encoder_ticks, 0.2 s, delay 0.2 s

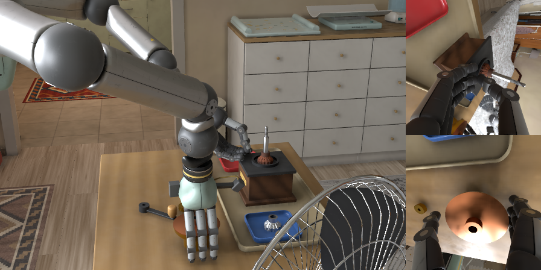R joints 99 82 -126 105 -57 2 -144, 411 -460 36, 5 17 -98, -26 -95 -18, 126, tips 0 -75 145, 23 73 146, 0 73 146, -23 73 146. L joints 82 -6 -114 70 -17 -22 -72, 625 -281 105, 51 -60 -62, 39 -48 79, 0, tips 0 16 144, 23 -1 146, 0 2 140, -23 -2 145. Torso joints 826. Base. Camera -12 -1372 663, 40 83 -38, 90 -44 -1
3172,2982,619,3243,1398,2073,415,126,0,-75,145,23,73,146,0,73,146,-23,73,146,2979,1975,750,2848,1857,1794,1228,0,0,16,144,23,-1,146,0,2,140,-23,-2,145,826,0,0,2048

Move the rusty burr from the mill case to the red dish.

3213,3009,658,3270,1318,2083,422,126,0,-74,145,23,73,146,0,73,146,-23,73,146,2964,1966,740,2823,1876,1802,1217,7,0,13,144,23,-3,146,0,-11,145,-23,-2,145,825,0,0,2048
